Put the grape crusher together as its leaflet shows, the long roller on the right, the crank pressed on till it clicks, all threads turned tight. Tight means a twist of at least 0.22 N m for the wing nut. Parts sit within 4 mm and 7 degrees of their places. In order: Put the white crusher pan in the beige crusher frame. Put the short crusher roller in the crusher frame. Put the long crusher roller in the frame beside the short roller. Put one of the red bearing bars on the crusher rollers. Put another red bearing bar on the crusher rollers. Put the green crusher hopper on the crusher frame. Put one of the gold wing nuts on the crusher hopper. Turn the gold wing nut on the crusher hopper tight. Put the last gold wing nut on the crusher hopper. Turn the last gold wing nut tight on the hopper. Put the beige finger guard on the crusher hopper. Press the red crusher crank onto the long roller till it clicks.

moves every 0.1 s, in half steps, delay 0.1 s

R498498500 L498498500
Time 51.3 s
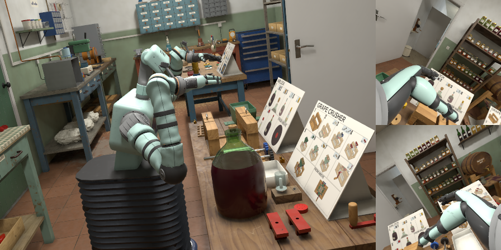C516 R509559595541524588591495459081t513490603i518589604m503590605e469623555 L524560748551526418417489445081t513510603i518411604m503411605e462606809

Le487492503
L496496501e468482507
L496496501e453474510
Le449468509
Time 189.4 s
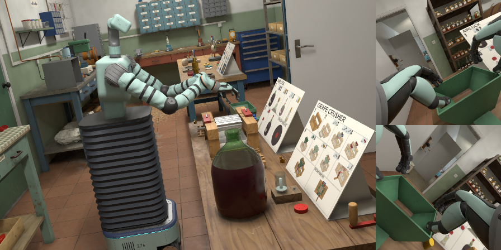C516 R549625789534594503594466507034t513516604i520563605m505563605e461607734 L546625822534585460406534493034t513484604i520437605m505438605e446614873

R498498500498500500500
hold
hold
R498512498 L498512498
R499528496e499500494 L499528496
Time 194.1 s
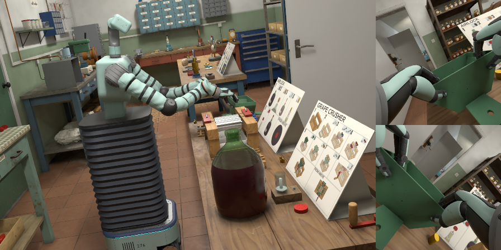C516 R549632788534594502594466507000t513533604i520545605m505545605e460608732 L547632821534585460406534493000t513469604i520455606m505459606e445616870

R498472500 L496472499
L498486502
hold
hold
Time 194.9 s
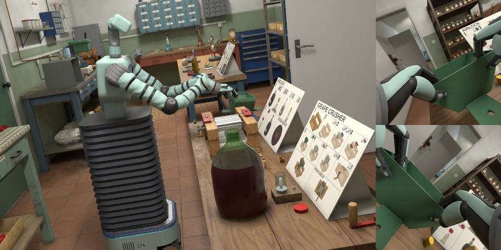C516 R549626788534594502594466507000t513532604i520545605m505545605e461607732 L547626821534585460406534493000t513469604i520455606m505459606e446615871

R496438507500500498500 L496438507
R496422509 L498422510
R495412511501502496500e522468513 L499412512501500496500e526468514
R497408514 L499406514501502494500
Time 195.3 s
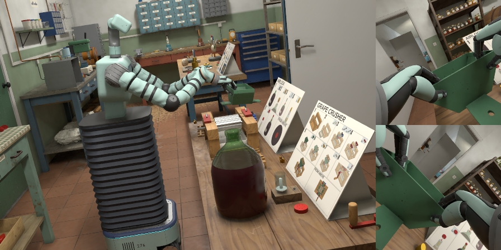C516 R549612790535594503594465507000t513532604i520545605m505545605e463604734 L547613823535585460407535493000t513470604i520455606m505459606e449612872

R497406516501502494500 L498406516501502494500
R494412517502502492500 L498412518501502494500
R494420517502502492500 L498418518502504492500t499485495m500505497
R495434515502502492500 L497432516502504492500
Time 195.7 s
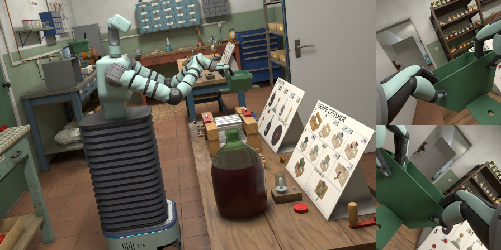C516 R549594794539592503592461505000t513532604i520545605m505545605e468597739 L547593826537584460408538495000t513470604i520455606m505459606e454605875

R493454515502504492500 L497452514502502492500
R494472509 L496472509501502494500
R495488503501500496500
L498492500
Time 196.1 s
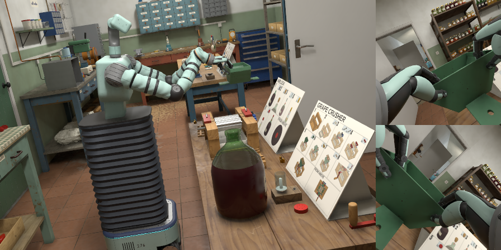C516 R549585796542591503591458502000t513532604i520545605m505545605e470593743 L547585829539583460409542497000t513470605i520455606m506459606e456601878

hold
hold
R496494499
hold
L494494501
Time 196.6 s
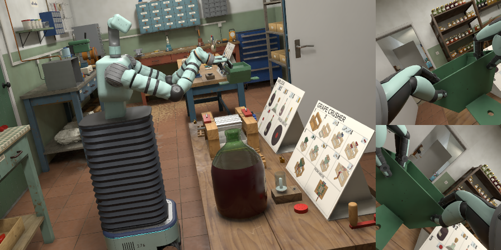C516 R549586796543590503590457503000t513532604i520545605m505545605e470593743 L548585829539583460409542497000t513470605i520455606m506459606e457600878

R494494499
hold
hold
hold
B500498500
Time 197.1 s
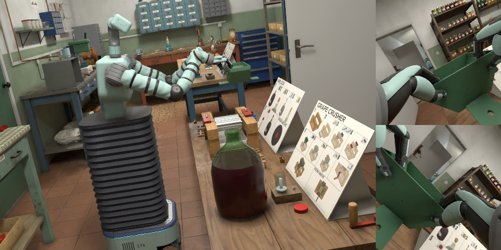C516 R549585796543590503590457503000t513532604i520545605m505545605e470594743 L547585829539583460409542497000t513470605i520455606m506459606e456600878

B499492500
Lt499485494m499504498 B497482500
R496494491 B495472500
B494464500
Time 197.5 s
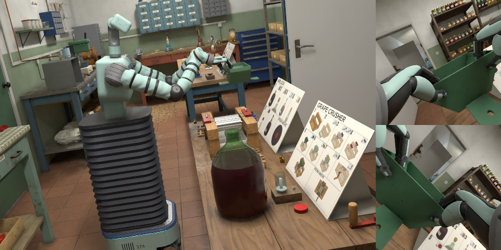C516 R548586794542590503590457503000t513532604i520545605m505545605e469594739 L547585827539583460409542497000t513470605i520455606m506459606e456600874

B493457500
B492450500
L498496502 B491444500
B490439500
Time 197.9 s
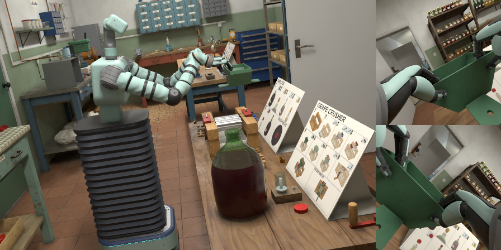C516 R546585774543590503590457503000t513532604i520545605m505545605e467594720 L545585806539583460409542497000t513469604i520455606m505458606e454600855

B490436500
B490434500
B489434500
B489435500
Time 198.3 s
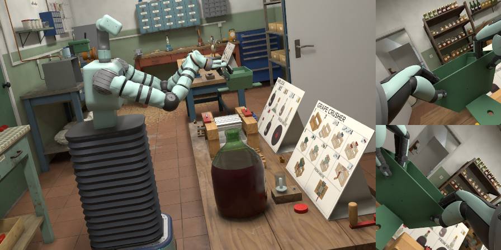C516 R543585745543590503590457503000t513532604i520545605m505545605e464594691 L542585778540583460409542497000t513469604i520455606m505458606e451600827

B490437500
B491440500
B491446500
B492452500
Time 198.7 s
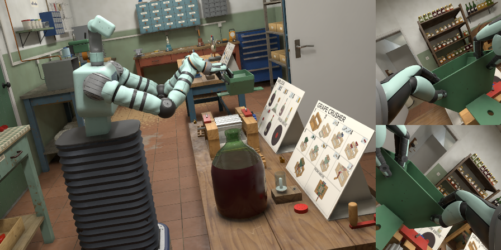C516 R540585716543590503590457503000t513532604i520545605m505545605e461593663 L539585749540583460409542497000t513469604i520455606m505458606e448600798

B493459500
B495467500
L496496507498500498500 B496476500
B498485500
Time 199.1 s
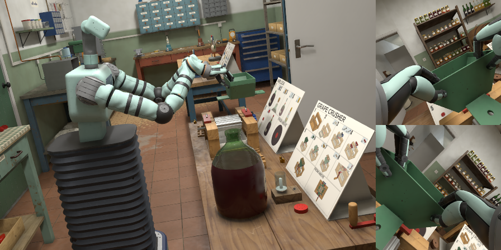C516 R538585697543590503590457502000t513532604i520545605m505545605e459593644 L537585730540583461409542497000t513469604i520455606m505458606e446600779

hold
hold
hold
hold
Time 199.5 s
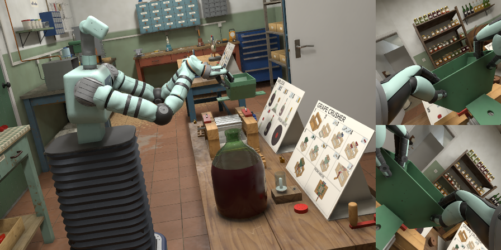C516 R538586694542590503590457503000t513532604i520545605m505545605e459593640 L537585726540583460409542497000t513469604i520455606m505458606e445601776

hold
hold
hold
Ri497492497
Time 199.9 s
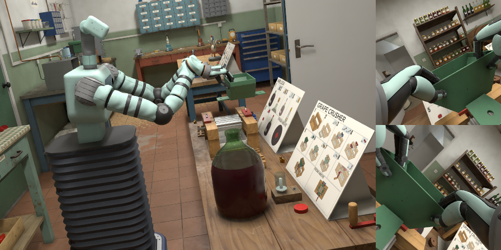C516 R538585694543590503590457503000t513532604i520545605m505545605e459593640 L536585727540583460409542497000t513469604i520455606m505458606e445601776

hold
hold
R484500497 L484500498
R471508493498500500500 L470508495
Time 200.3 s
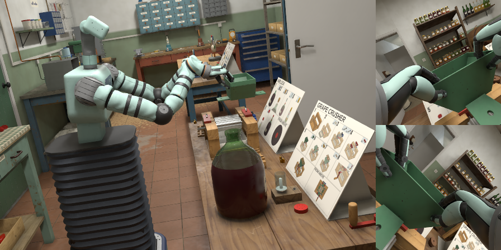C516 R538586694543590503590457503000t513532604i519545605m505545605e459593640 L537585727540583460409542497000t513469604i520455606m505458606e445601776

R453516491 L455516492
R439522488500502498500 L439522490
R433524487 L431526489500502498500
R433524487 L435524488
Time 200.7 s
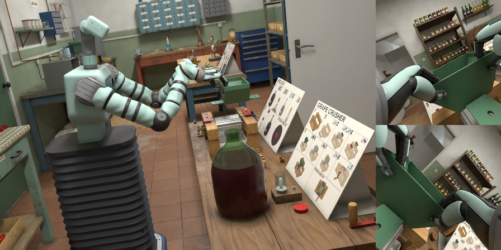C516 R529590693543590502590457503000t513532604i519545605m505545605e454601639 L528590726540582460410543497000t513469604i520455606m505458606e439607777

R449520491e476530487 L451520491
R469514493 L468514495
R486506497 L484506497
R494500499
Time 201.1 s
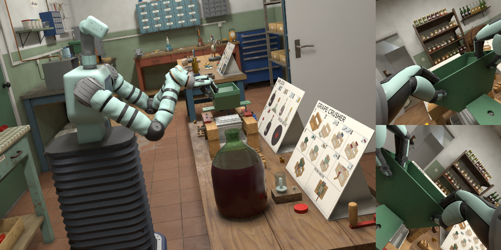C516 R518595691543590502590457502000t513532604i519545605m505545605e448609637 L517595724540582460410543498000t513469604i520455606m505458606e432614778

L496496501
hold
hold
L496494499t498485495m500504498
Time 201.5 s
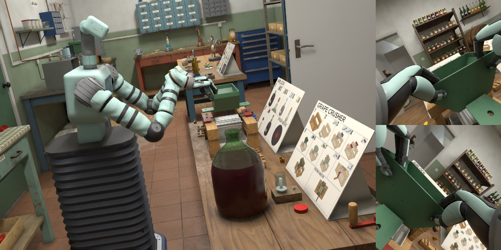C516 R517596691543590502590457502000t513532604i519545605m505545605e448610637 L516595724540582460410543498000t513469604i520455606m505458606e432615778

Rt501512496i500493497
hold
L496496499
R497502497 L496502499
R498510498 L497510497
R498514498 L497512497
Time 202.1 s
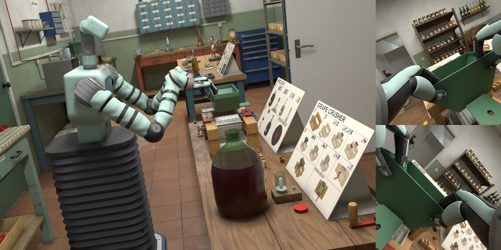C516 R517597691543590502590457502000t513532604i520545605m505545605e447610636 L516597724540582460410543498000t513469605i520455606m505458606e431615778

R497512497 L496512499
R496510499 L496512499
R496508499 L498508500
R496504499 L498502500
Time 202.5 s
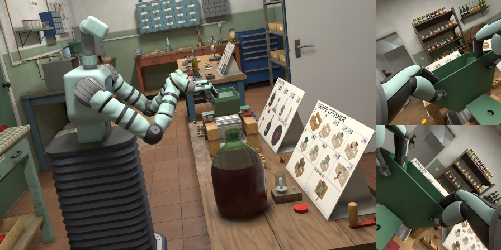C516 R518601691543590502590457502000t513532604i520545605m505545605e446611635 L516600723540582460410543498000t513469605i520455606m505458606e429617778

hold
hold
hold
R498500500 L496500499
R498508500 L496508499
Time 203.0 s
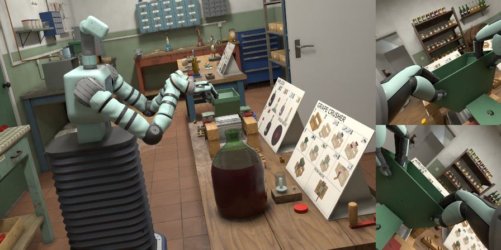C516 R518601691543590502590457502000t513532604i520545605m505545605e446612635 L517601723540582460410543498000t513469605i520455606m505458606e429617778

R496510499 L496510499
R496508499 L496508499
R496502499 L496504499
hold
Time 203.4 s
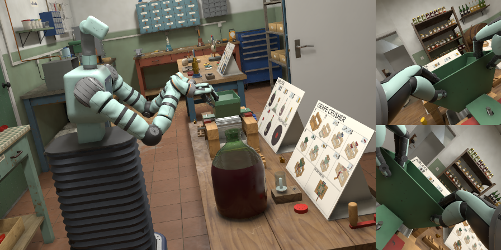C516 R518604691543590502590457502000t513532604i520545605m505545605e445613634 L516604723540582460410543498000t513469605i520455606m505458606e428618778

L498496500
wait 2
R498498500t500509497i498494498m500496498 L498498500t499488496i498507498m500503499
Rt500503499i499498499m500498499 Lt499496499i499502500m500501500
Rt500499500i500501500m500501500 Lt500501500i500500499m500499500
Rt500498500i500501500m500501500 Lt500501500i500500499
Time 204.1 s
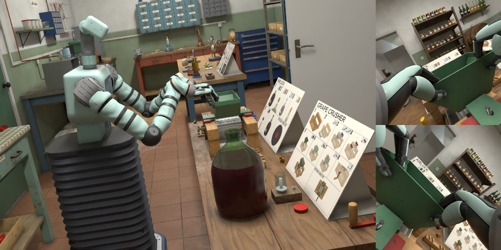C516 R517605691543590502590457502001t513532604i520545605m505545605e445613633 L516604724540582460410543498001t513469605i520453607m506458607e427618778

Rt500498500i500502500m500502500 Lt500502499i500499499m500498499
Rt500498500i500502500m500502500 Lt500502500m500497500
Rt500494500i500506500m500506500 Lt500505500i500494500m500493500
Rt500490500i500511500m500511500 Lt499511500i500490500m500486500
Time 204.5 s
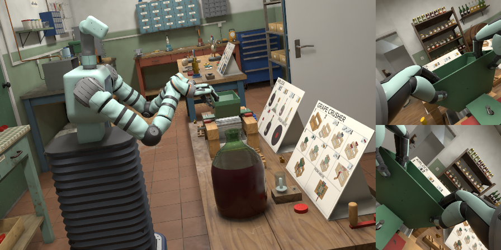C516 R517605691543590502590457502006t513529604i520547605m505548605e445613633 L516604724540582460410543498005t513472604i520452606m506456606e427618778

Rt500492500 L498496500500498500500t500510500i500490500m500487499
Lt500505500
hold
Lt500499500
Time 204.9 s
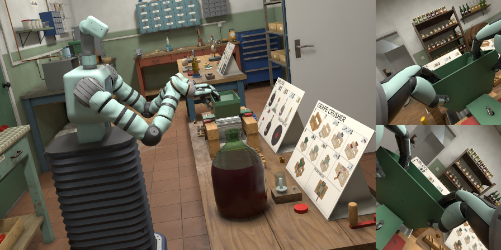C516 R518605691543590502590457502024t513521604i520558605m505558605e445613633 L516604724541582460410543497027t513481605i520442606m506442605e427618778

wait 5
R498498498 L498496498
hold
hold
R498496500
hold
R498494500 L498494500
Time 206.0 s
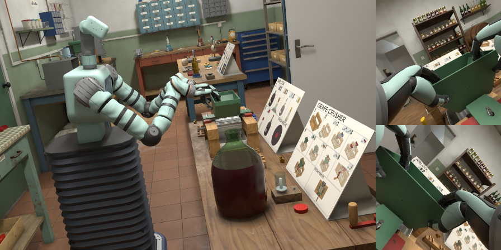C516 R518605691543590502590457502026t513520604i520558605m505558605e445613633 L517604723541582460410543497027t513480605i520441606m506441605e427618778

R494480499 L493482503
R490462498 L490466506
R483442492500498500500e514486511 L486448515
R480430481502498500500e515484507 L482436525t500502500i500498500m500498500
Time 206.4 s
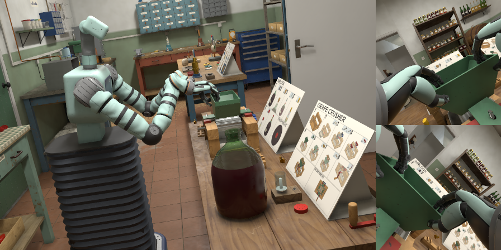C516 R516599690543590503590457502026t513520604i520558605m505558605e445612635 L515599725541582460410543497027t513480605i520441606m506441605e428617778

R478436454506496501500 L481448547503498503500
R475450427510492502500 L480470571507496506500
R475462408512492503500 L479494583508496508500
R476468398511492505500e483508439 L478514589510494508500
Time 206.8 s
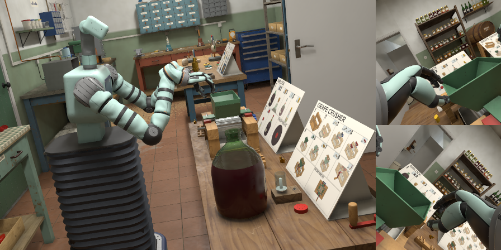C516 R511587679542590510591458504026t513520604i520558605m505559605e446611632 L512591737539584464409541497030t513482605i520439606m506439605e430613785

R477470394513490505500 L478526591510494508500
R477470394513490505500 L478534591510494510500
R476470396513490505500 L478538589512492511500
R476470396514490503500 L477540585514492511500
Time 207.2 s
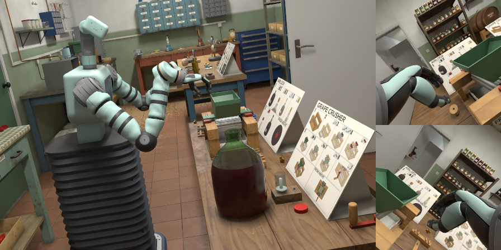C516 R506580656538590522591460507026t513520604i520558605m505559605e441613618 L507598758534590472406535495030t513482605i520439606m506439605e420612798

R475470394514490503500 L477544585514492511500
R475470394513490505500e474484433 L477546583514492511500
R477472401513490505500e476482441 L477546583513492513500
R479474409513490505500e477482448 L479548583515490514500
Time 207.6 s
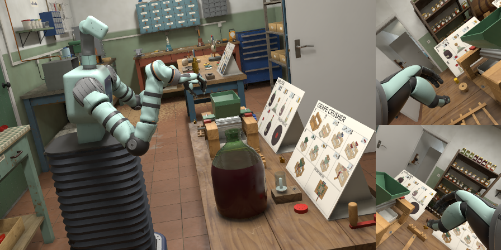C516 R500574634533588534592461511026t513520604i520558605m505559605e435611603 L502609778528595483404527493030t513482605i520439606m506439605e409611806

R485478431509494504500e482484461 L480548582515490514500
R490484455506496501500e489490477 L480548582517490514500
R493492476 L477550583517488514500
L479548583519488515500
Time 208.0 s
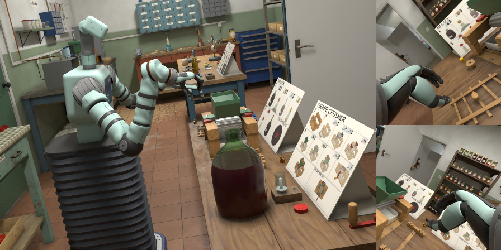C516 R497571621530586542592462513026t513520604i520558605m505559605e431607594 L498620797518598497402518488031t513482605i520439606m506439605e401610811

L479546583521488517500
L480546582520486519500
L483542578522486519500e502496502
L484536572523488517500
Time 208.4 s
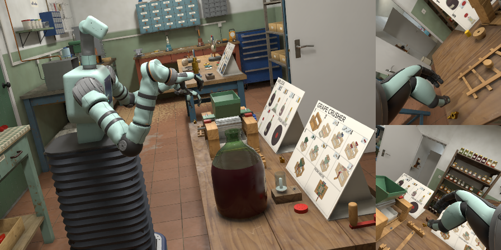C516 R497571621530586542592462513026t513520604i520558605m505559605e430607594 L493632816505599513402507481031t513482605i520439606m506439605e397608814

L488524555517490514500
L492514535512492511500
L496504518507496506500
L499498504504498501500
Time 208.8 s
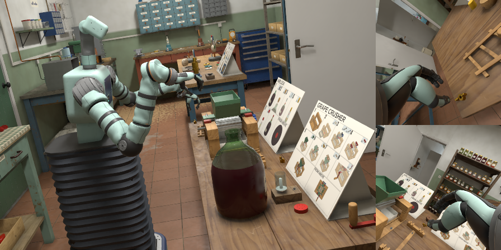C516 R497571621530586542592462513026t513520604i520558605m505559605e430607594 L491637828493597524403500474031t513482605i520439606m506439605e398606814

hold
hold
L498498500
hold
hold
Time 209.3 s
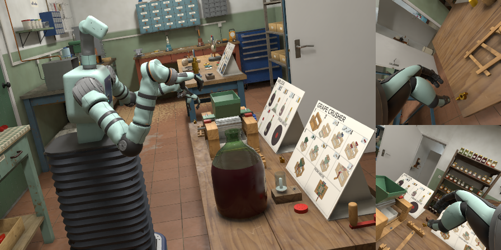C516 R497571621530586542592462513026t513520604i520558605m505559605e430607594 L491637828493597525403500474031t513482605i520439606m506439605e399606814

hold
L496508501500502500500
L495522503500504500500
L494538507500506500500
L494548509500506500500
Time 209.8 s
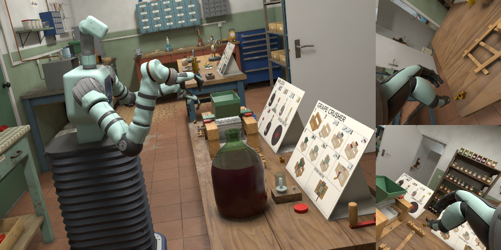C516 R497571620530586542592462513026t513520604i520558605m505559605e430607594 L491640828494597525403500475031t513482605i520439606m506439605e398607814

L494546509500506500500
L496542507
L497540505
L497538503
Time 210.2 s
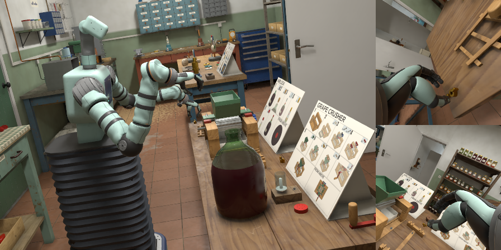C516 R497571621530586542592462513026t513520604i520558605m505559605e430607594 L490651830494597525402499479031t513482605i520439606m506439605e396609813

L497532503
L497524503
L498512502
hold
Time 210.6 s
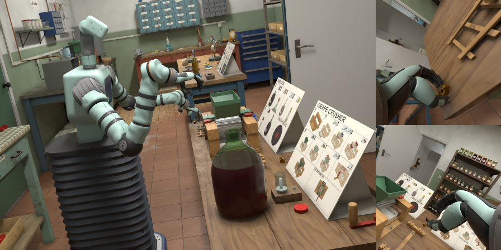C516 R497571621530586542592462513026t513520604i520558605m505559605e430607594 L490659831494597525402500479031t513482605i520439606m506439605e396611811

hold
hold
Lt500494500i500507500m500505500
hold
Lt500494500i500507500m500505500
